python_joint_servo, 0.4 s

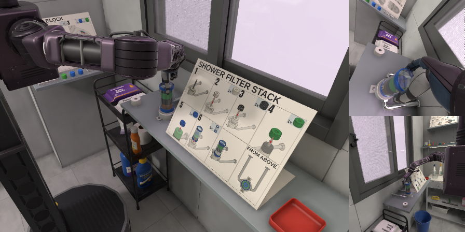R joints 102 67 -117 110 106 -40 -28, 455 -207 139, 0 -1 -100, 50 86 -1, 67, tips 13 -1 105, 20 79 106, 5 79 105, -8 34 52, -18 34 46. Torso joints 728. Base. Camera -27 -880 587, 50 64 -58, 79 -61 -1
arm.servo_j([1.773, 1.177, -2.040, 1.915, 1.844, -0.690, -0.493])
arm.gripper.move(0.067)
arm.move_thumb(0.013, -0.001, 0.105)
arm.move_index(0.020, 0.079, 0.106)
arm.move_middle(0.005, 0.079, 0.105)
arm.move_ring(-0.008, 0.034, 0.052)
arm.move_little(-0.018, 0.034, 0.046)
torso.move(0.728)
base.move(0.000, 0.000, 0.000)

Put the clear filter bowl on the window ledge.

arm.servo_j([1.765, 1.206, -2.021, 2.171, 1.016, -0.811, 0.805])
arm.move_thumb(0.013, 0.000, 0.105)
arm.move_ring(-0.008, 0.034, 0.055)
arm.move_little(-0.017, 0.033, 0.049)
torso.move(0.724)
